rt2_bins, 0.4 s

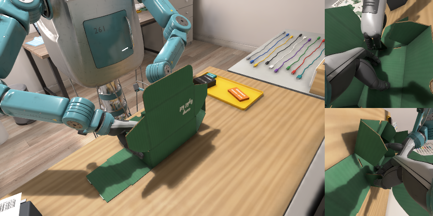R 519 -214 39, 58 -1 -82, 3 100 1, 0, tips 11 38 124, 22 51 125, 4 51 125. L 495 -122 17, 0 0 -100, -68 73 -1, 67, tips 14 -5 124, 21 -87 125, 4 -87 125. Base. Camera 901 -465 537, -59 54 -60, 72 69 -8

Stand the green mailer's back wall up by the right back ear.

0 128 128 127 128 128 128 255 126 128 128 128 128 128 128 129 128 126 129 140 128 128 128 77 128 128 128 128 128 128 128 128 128 128 128 128
